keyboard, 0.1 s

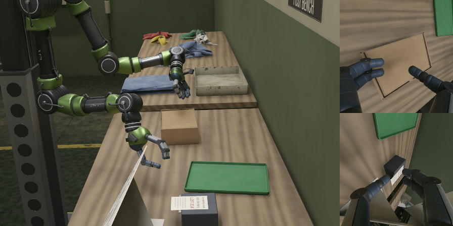R -63 680 1360, 67 52 -54, 63 -78 4, 26, tips 0 -23 145, 12 21 147, -12 21 147. L 33 664 1970, 20 87 -45, -39 -35 -85, 46, tips 0 32 130, 12 -31 130, -12 -31 131. Base. Camera 819, -2 35 94, 100 5 0

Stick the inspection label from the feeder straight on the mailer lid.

R> d4 s25 e2 L> x1
